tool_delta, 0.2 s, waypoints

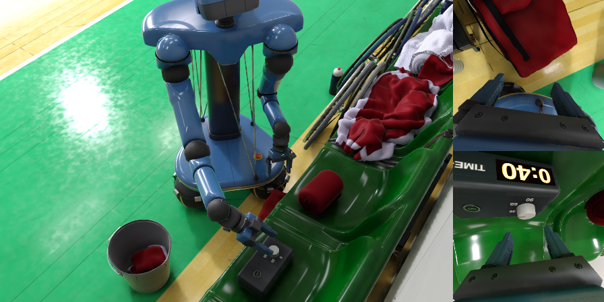R 121 1337 762, 77 60 -20, 25 0 97, 62. L 209 1614 1290, -2 95 -31, -93 -14 -35, 94. Camera 1997, -2 75 66, 100 2 0

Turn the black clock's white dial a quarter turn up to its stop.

R513502525500500501500 L500500500
